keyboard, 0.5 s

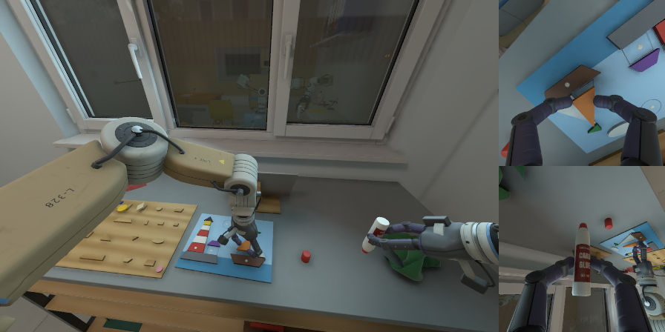R 311 353 257, -34 71 62, -88 0 -48, 19, tips 0 -18 146, 0 18 146. L -18 514 318, -1 100 0, -74 0 68, 28, tips 0 24 130, 0 -21 131. Base. Head 14 31. Camera 544, 0 52 85, 100 0 0

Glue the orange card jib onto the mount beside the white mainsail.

R> x15 L> f4 x15
